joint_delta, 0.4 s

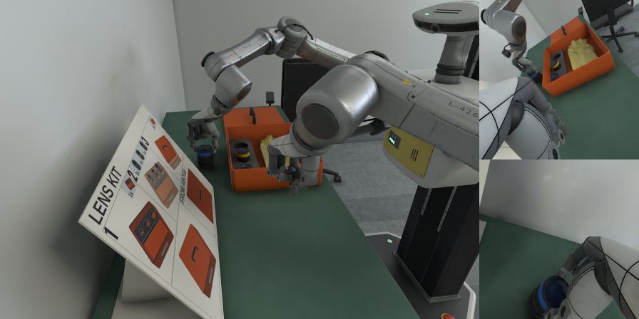R joints 113 35 -104 68 -93 74 -94, 744 -60 891, 0 0 -100, 86 -50 0, 29, tips 13 18 134, 17 79 135, 7 47 70, -11 45 62. L joints 75 85 -47 108 126 -76 -30, 562 305 973, 0 0 -100, -25 97 0, 0, tips 23 -48 87, 19 -51 134, 6 -47 81, -11 -44 72. Torso joints 499. Base. Camera 698 751 1300, -7 -87 -49, -99 10 -3

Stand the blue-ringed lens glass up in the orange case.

R543513519480530552468485t501514498i501486498m500501498r500502499 Lt500500500i500500500m500500500r500501500 B500500500
